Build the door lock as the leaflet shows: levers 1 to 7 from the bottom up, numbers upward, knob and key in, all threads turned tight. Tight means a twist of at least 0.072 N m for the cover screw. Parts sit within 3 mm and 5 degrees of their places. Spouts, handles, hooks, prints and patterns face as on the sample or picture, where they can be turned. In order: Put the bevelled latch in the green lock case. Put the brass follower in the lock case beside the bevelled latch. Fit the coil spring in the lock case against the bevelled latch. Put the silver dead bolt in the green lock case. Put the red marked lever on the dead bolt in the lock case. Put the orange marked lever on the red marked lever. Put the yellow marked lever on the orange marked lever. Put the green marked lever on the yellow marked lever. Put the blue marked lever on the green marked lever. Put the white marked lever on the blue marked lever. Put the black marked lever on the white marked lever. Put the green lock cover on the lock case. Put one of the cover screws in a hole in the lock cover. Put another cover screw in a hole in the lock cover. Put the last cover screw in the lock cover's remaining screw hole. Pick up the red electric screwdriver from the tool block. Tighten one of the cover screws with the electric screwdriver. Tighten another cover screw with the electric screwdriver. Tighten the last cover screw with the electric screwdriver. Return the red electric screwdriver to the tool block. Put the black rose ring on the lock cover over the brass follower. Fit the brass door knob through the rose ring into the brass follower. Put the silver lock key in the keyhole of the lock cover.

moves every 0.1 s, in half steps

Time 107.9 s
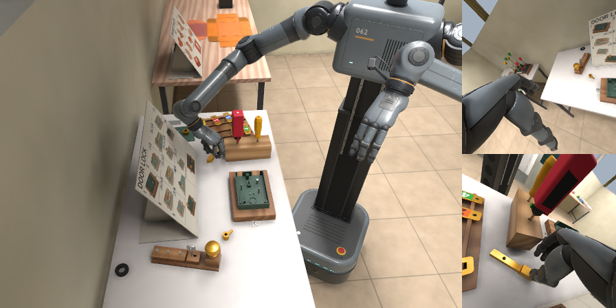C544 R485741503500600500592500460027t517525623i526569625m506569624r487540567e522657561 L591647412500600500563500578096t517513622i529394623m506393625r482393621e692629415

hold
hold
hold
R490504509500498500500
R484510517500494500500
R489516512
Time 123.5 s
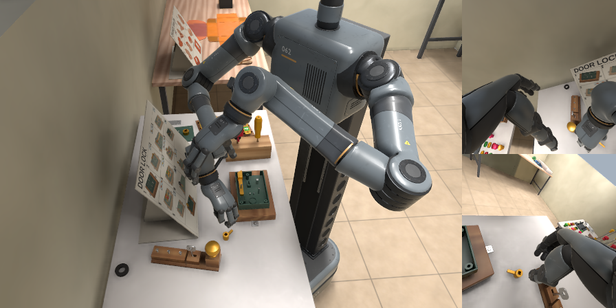C544 R498722410500600500559500419030t517523624i526570624m506571624r487541567e474665515 L492647393500600500587500549096t517513622i529394623m506393625r482393621e587629360

R502578501
R502582501
R502566499
R502546499
R500522500
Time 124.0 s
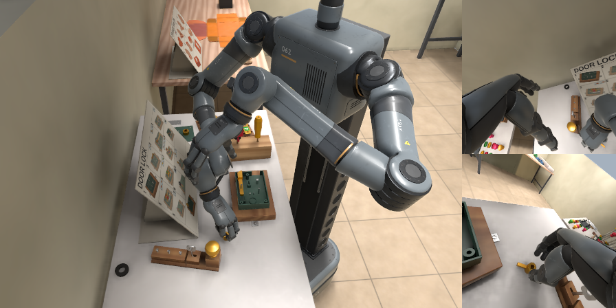C544 R499741410500600500559500420030t517523624i526570624m506571624r487541567e479670513 L492647393500600500587500549096t517513622i529394623m506393625r482393621e587629360

hold
hold
hold
R496504501500506500500
R494510500502510499500
R496516499
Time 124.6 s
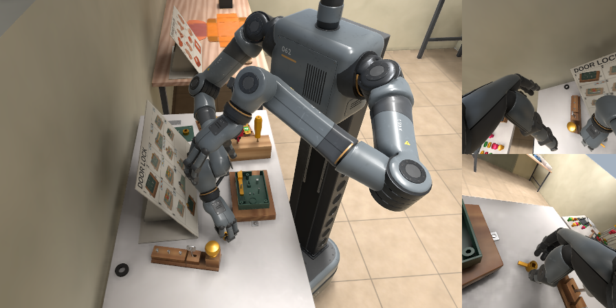C544 R498742410500600500556501417030t517523624i526570624m506571624r487541567e480671513 L492647393500600500587500549096t517513622i529394623m506393625r482393621e587629360

R498520501500502500500
R500522500
R500520500
R500512500
hold
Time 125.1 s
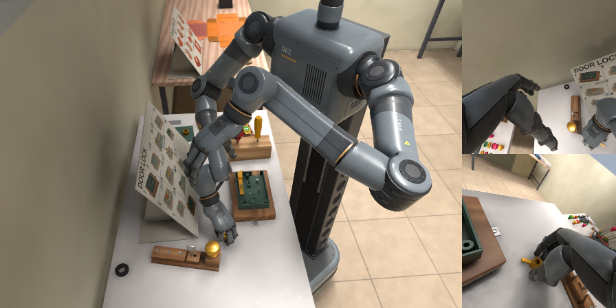C544 R498747410500600501556501417030t517523624i526570624m506571624r487541567e481672512 L492647393500600500587500549096t517513622i529394623m506393625r482393621e587629360

hold
hold
Rt500507499i500496500m500495500
hold
Rm500495500
Rt500504500i500496500m500495500
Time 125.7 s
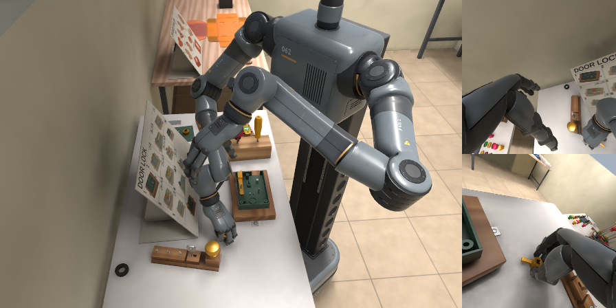C544 R498747410500600500556501417019t517529623i525566624m506565624r487541567e481672512 L492647393500600500587500549096t517513622i529394623m506393625r482393621e587629360

Ri500496500m500495500
Rt500503500m500495500
Rt500498500i500501500m500495500
Rt500501500i500499500m500499500
Rt500506499i500497500m500499499r500500499
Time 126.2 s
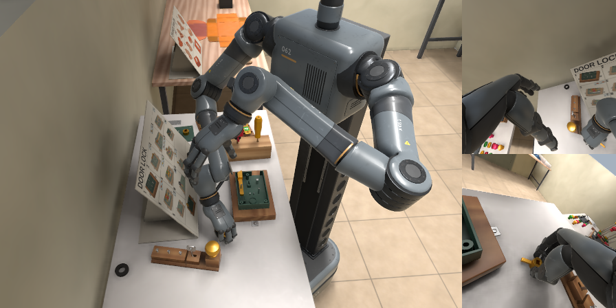C544 R498747410500600500556501417016t517529624i525564625m506560625r487541567e481672512 L492647393500600500587500549096t517513622i529394623m506393625r482393621e587629360

Rr500500497
hold
Ri500497499m500497499r500500497
Rt501505499r500500497
hold
Rt501506498i500497499r500501498
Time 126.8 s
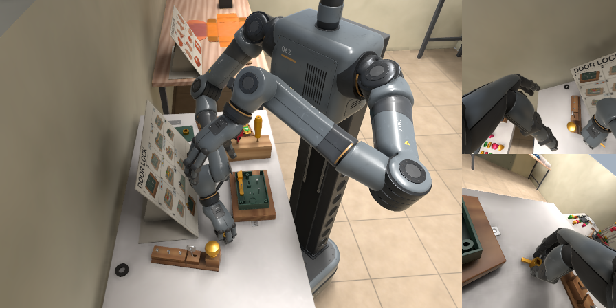C544 R498747410500600501556501417015t517531624i525564625m506561624r487541562e481672512 L492647393500600500587500549096t517513622i529394623m506393625r482393621e587629360

R502486501r500501498
R502462501
R504436507500492500500i500496499
R512420519500478500500t501506499r500500499
R527418536500466500500t501507499
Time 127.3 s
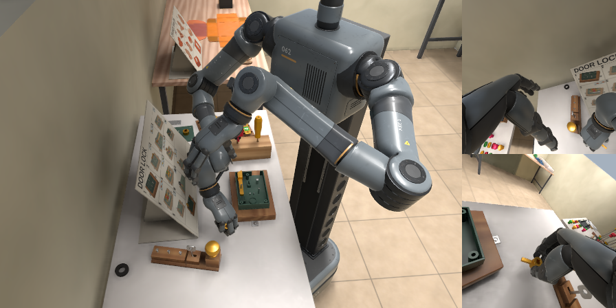C544 R499735412500600500562500421014t517531623i525564625m506560624r487542560e477668515 L492647393500600500587500549096t517513622i529394623m506393625r482393621e587629360

R544430556500458500500r500500499
R554450572502456499500t501507498
R562472582502458499500r500501499
R563492586502458499500
R562506584502452499500
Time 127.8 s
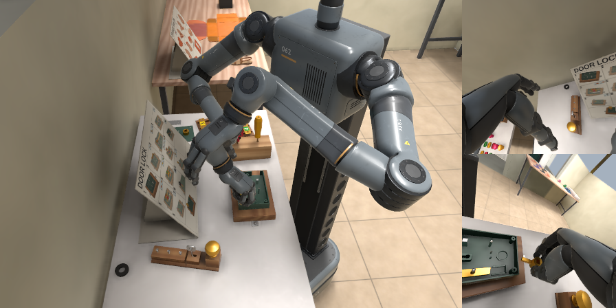C544 R514723431499600500587501451014t517531623i525564625m506561625r487542558e472662525 L492647393500600500587500549096t517513622i529394623m506393625r482393621e587629360

R554524572504452499500
R537544549502458499500
R521548527501470498500
R507540510
R502526501
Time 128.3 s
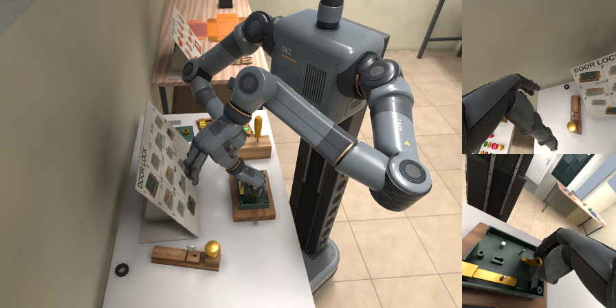C544 R522732442500600501598500481014t517531623i525564625m506561625r487543558e473663525 L492647393500600500587500549096t517513622i529394623m506393625r482393621e587629360

R502512499500500500500
R501502502
hold
hold
R500504500499500498500
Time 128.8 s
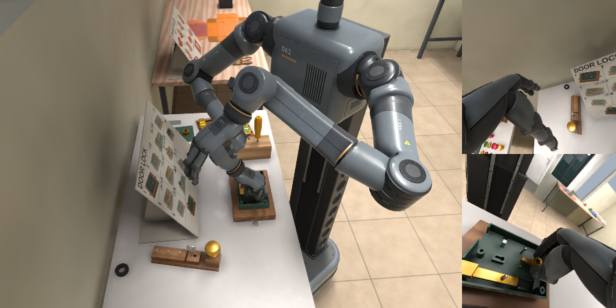C544 R523735442500600501598500481014t517531623i525564625m506561625r487543558e473664525 L492647393500600500587500549096t517513622i529394623m506393625r482393621e587629360

R498508499501498496500
R498510499501498496500
R496510499499500496500
R498510501499500496500
R500512500
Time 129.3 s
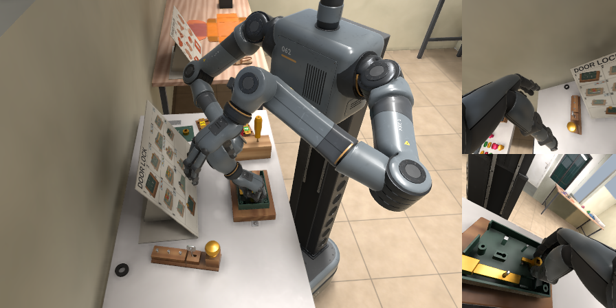C544 R522737442504600501598496482014t517531623i525564625m506561625r487543558e474664524 L492647393500600500587500549096t517513622i529394623m506393625r482393621e587629360

R502508499
R500504500
hold
hold
R501500502t501505499m500498499
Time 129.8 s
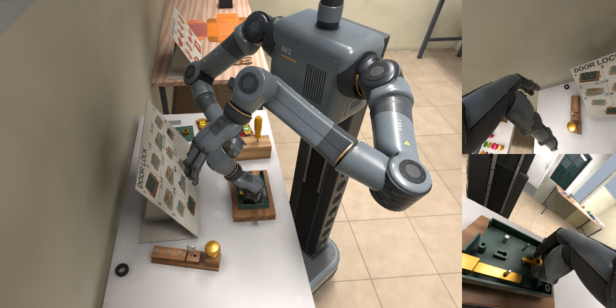C544 R522739442504600500598496482014t517531623i525564625m506561625r487543558e474665524 L492647393500600500587500549096t517513622i529394623m506393625r482393621e587629360

Rt500502500i500499500m500499500
Rt500499500i500501500m500501500
Rt500499500i500502500m500502500
Rt500498500i500502500m500502500
Rt500498500i500503500m500503500
Rt500497500m500503500
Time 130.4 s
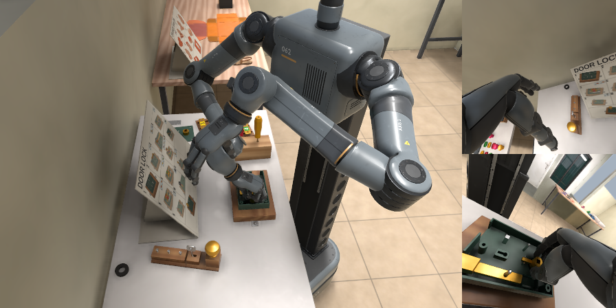C544 R522739442504600500598496482019t517529624i525567625m506563625r487543558e474665524 L492647393500600500587500549096t517513622i529394623m506393625r482393621e587629360

Ri500501500m500504500r500499502
Rr500499505
Rr500498506
Rr500499505
Rr500499503
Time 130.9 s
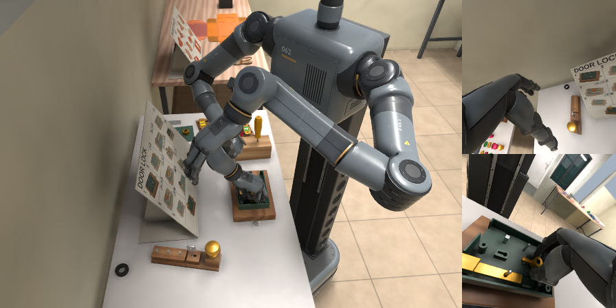C544 R522739442504600500598496482024t517527624i525568625m506567625r487540565e474665524 L492647393500600500587500549096t517513622i529394623m506393625r482393621e587629360

Rr500500502
hold
Rr500500501
hold
Lr500502500
Lr502520501
Lr504551488
Lr505562459
Lr503544450
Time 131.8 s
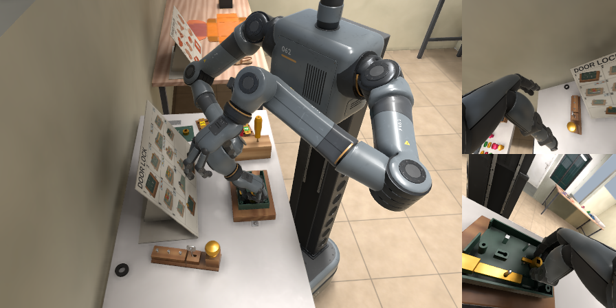C544 R522739442504600500598496482024t517527624i525568625m506567625r487540566e474665524 L492647393500600500587500549096t517513622i529394623m506393625r485431617e587629360

hold
Lr500502485
Lr500501494
R500498500 Lr500499495
R494480502
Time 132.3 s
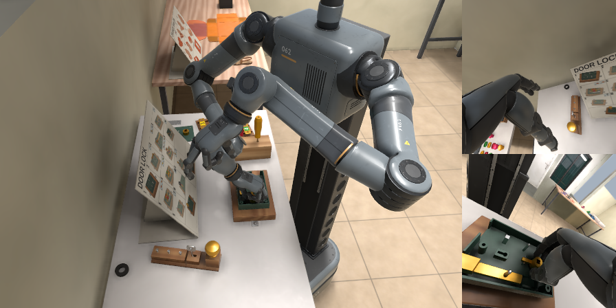C544 R522739442504600500598496482024t517527624i525568625m506567625r487540566e474665524 L492647393500600500587500549096t517513622i529394623m506393625r487461569e587629360

R485460505
R476450509
R468454511
R474476510
R485498506
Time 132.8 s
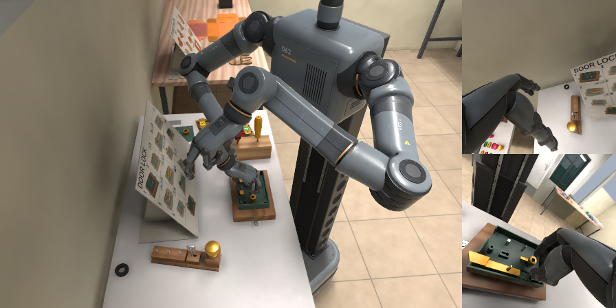C544 R516728445504600500598496482024t517527624i525568625m506567625r487540567e470659528 L492647393500600500587500549096t517513622i529394623m506393625r487460567e587629360

R494504502
hold
R500500500
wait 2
Rt500496501i500505501m500497498
Rt500484502i502518502m500484486
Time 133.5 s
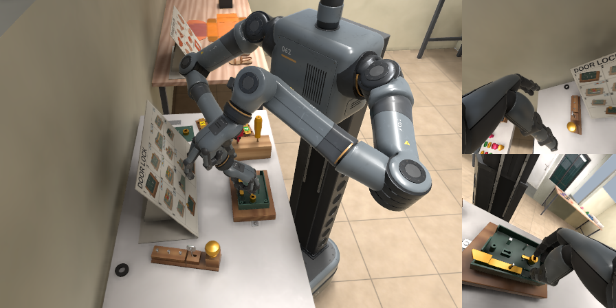C544 R515729445504600500598496482024t517527624i525568625m506567625r487540567e470659528 L492647393500600500587500549096t517513622i529394623m506393625r487460567e587629360

Rt500471501i502526501m500477468
Rt500467498i503531498m500483462
Rt500475496m500493467
Rm500499484
Rm500498493
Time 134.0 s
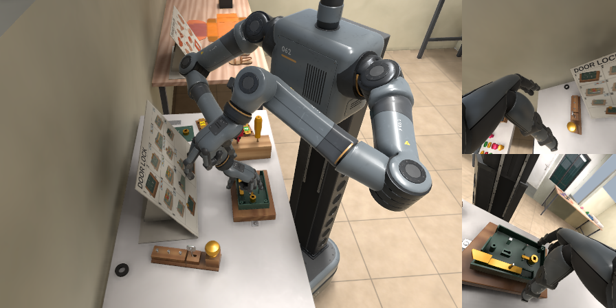C544 R515729445504600500598496482068t516489622i529604624m506544579r487540567e470659528 L492647393500600500587500549096t517513622i529394623m506393625r487460567e587629360

Ri500501500m500500496
R500494500t500502501i499494501 Lt500497501i500502501m500503500
R502472506t501508501i499487501 Lt500492502i499508501m500508500
R505450517t501512502i499486501 Lt500488502i499511501m500512500
R514450554500504500500t500513501i499489500 Lt500489501i499512500m500512500
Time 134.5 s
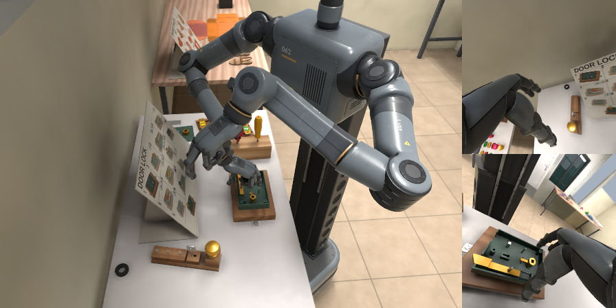C544 R516723446504600500598496482058t517493623i528593625m506544575r487540567e469656531 L492647393500600500587500549088t517506624i528402625m506401625r487460567e587629360

R516462591500508500500i499489500 Lt500489500i499511500m500512500
R496474607498514501500i499489500 Lt500491500i499512500m500512500
R470478605496518501500t500504499i499489500 Lt500490500i499512500m500512500
R464486577496514499500t500509500i499489500 Lt500489500i499512500m500512500
R469492544496510499500t500510500i500495500e535472563 Lt500490500i500505500m500505500
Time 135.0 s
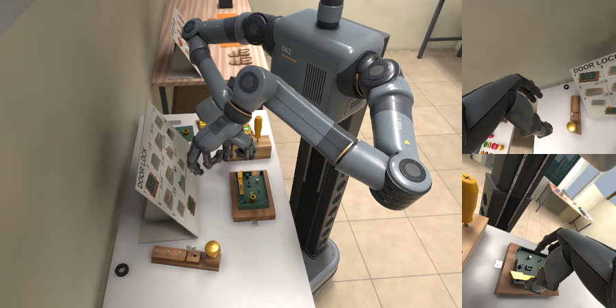C544 R513715471503600497595496470037t517506624i526576625m506544575r487540567e472637558 L492647394500600500587500549053t517490624i527421625m506419625r487460567e587629360

R471492529498510501500t500509500i500496500e565530566 Lt500491500i500505500m500505500
R472494531498510501500t500508500e583552563 Lt500499500
R471494536499510502500t500508500e578542554 Lt501489498i499509499m500509498r500500498
R454490551499514502500t500501499i500495499m500500499e561494553 Lt500498500i500501500m500502500r500501500
R431486570497520503500t500501500i500499500m500499500e548438559 Lt500490498i500504499m500504499r500500499
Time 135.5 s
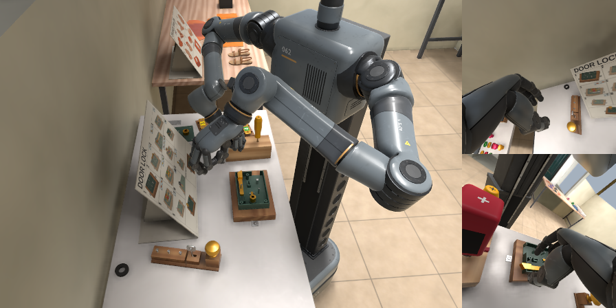C544 R503713482502600494592496460023t517518624i526571625m506544575r487540567e491643575 L492647393500600500587500549033t518478623i526429624m506428624r487460566e587629360

R415484579493524504500t500501500i500499500e548414559 Lt499503500i500497500m500497501r500500501
R410482578493526504500t500503500i500502500m500500501e556436548
R410480578495526504500e561466538
R412480582495526504500e565492531
R412482582493526506500e559502522
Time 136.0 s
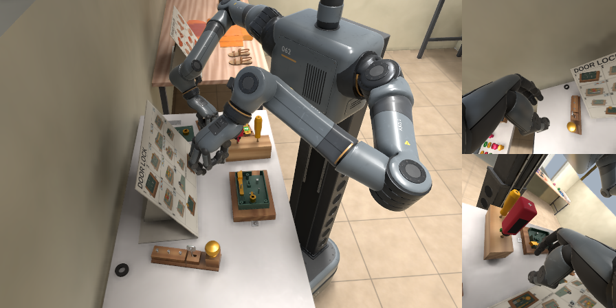C544 R480707503497599488580495440021t517520624i526572625m506544575r487540567e507629587 L492647393500600500587500549038t517480623i526426624m506425625r487460567e587629360

R410482583493526506500e548508515
R411482580495526506500e534510509
R409484579495526506500e522514504
R409490575495528506500e508514500
R406498571495532506500e497514497
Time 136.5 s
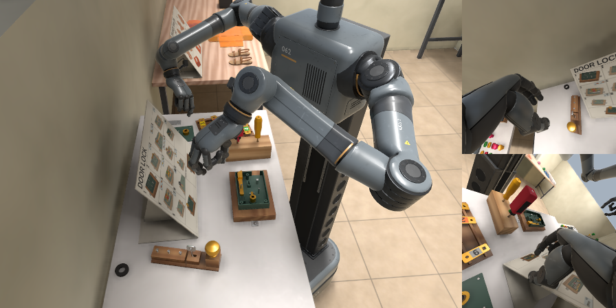C544 R457703523489598484565495424021t517520624i526572625m506544575r487540567e516632590 L492647393500600500587500549039t517481623i526426624m506425625r487460567e587629360

R403512562497534505500e485518492
R401528548497538505500e475524486
R403550526497544505500e467532480
R409570504499546504500e464538475
R420584484501544504500
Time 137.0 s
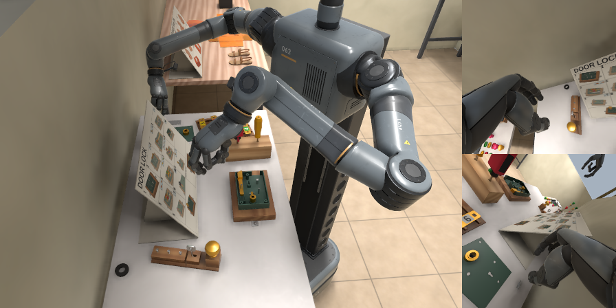C544 R428713536479597488530494405021t517520624i526572625m506544575r487540567e508640585 L492647394500600500587500549039t517481623i526426624m506425625r487460567e587629360

R430592468501542502500
R441588463501538502500
R451576467501534504500
R465560475501524502500
R483544484501514502500
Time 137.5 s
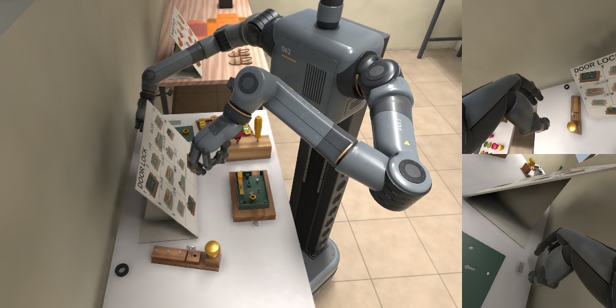C544 R412735529475597496497495400021t517520624i526572625m506544575r487540567e500653575 L492647393500600500587500549039t517481623i526426624m506425625r487460567e587629360

R493526492
R499512496501502502500
hold
hold
hold
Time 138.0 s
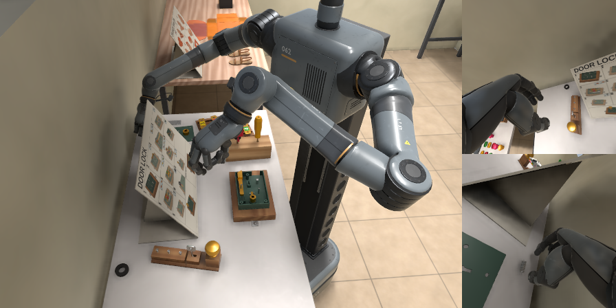C544 R411738528474596497494495400021t517520624i526572625m506544575r487540567e499655573 L492647393500600500587500549039t517481623i526426624m506425625r487460567e587629360

R500508500500496500500
R498518499500492500500
R498522499500492500500
R498522499500492500500
R499522498
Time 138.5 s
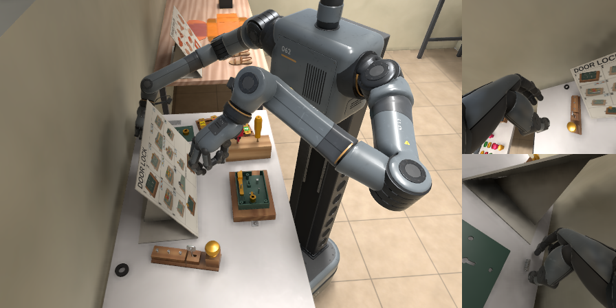C544 R411743528474596495501495400021t517520624i526572625m506544575r487540567e497658570 L492647393500600500587500549039t517481623i526426624m506425625r487460567e587629360

R501520498500498500500e491506490
R500520500
R498520501
R502514499
hold
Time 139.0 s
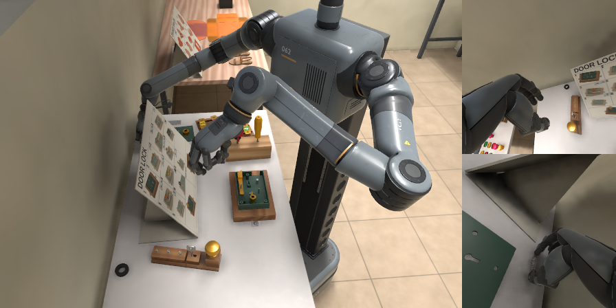C544 R411748528474596495501495400021t517520624i526572625m506544575r487540567e496660567 L492647393500600500587500549039t517481623i526426624m506425625r487460567e587629360

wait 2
Rt500505500i500496500
hold
Rt500505500i500496500
Rt500504500i500496500
Rt500504500i500496500
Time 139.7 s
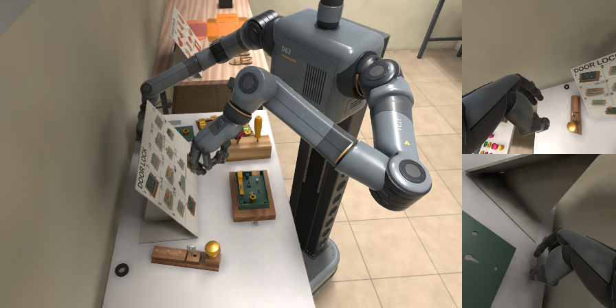C544 R411748528474596495501495400014t517525624i525568625m506544575r487540567e496660567 L492647393500600500587500549039t517481623i526426624m506425625r487460567e587629360

Rt500500499i500499500
Rt501503499i500497499m500500498r500500499
Rm500500497r500500497
Rt501505499i500496499
Rm500500497r500500497
